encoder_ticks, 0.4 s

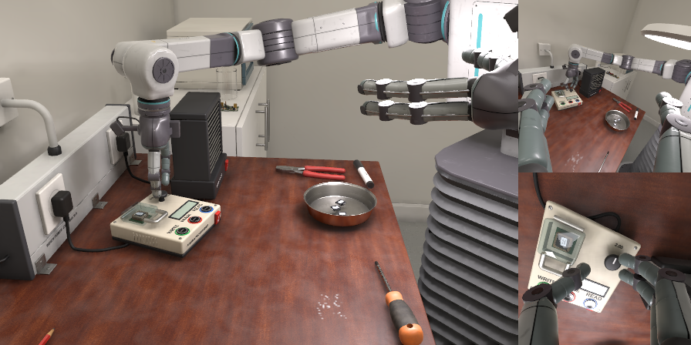R joints 79 54 -61 66 -108 91 -48, 667 -443 87, 4 -3 -100, -57 -82 1, 35, tips 0 -27 145, 12 26 147, -12 26 147. L joints 58 25 -13 100 119 -84 59, 588 68 384, -19 -98 -7, -97 17 20, 126, tips 0 75 145, 12 -74 147, -12 -74 147. Torso joints 180. Camera 1053 354 508, -57 -71 -42, -77 63 -1
2950,2665,1352,2794,816,3088,1505,35,0,-27,145,12,26,147,-12,26,147,2704,2336,1899,3190,3403,1092,2723,126,0,75,145,12,-74,147,-12,-74,147,180

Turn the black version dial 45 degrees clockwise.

2940,2671,1354,2775,838,3095,1457,35,0,-26,146,12,26,147,-12,25,147,2705,2335,1899,3189,3403,1092,2723,126,0,75,145,12,-74,147,-12,-74,147,180
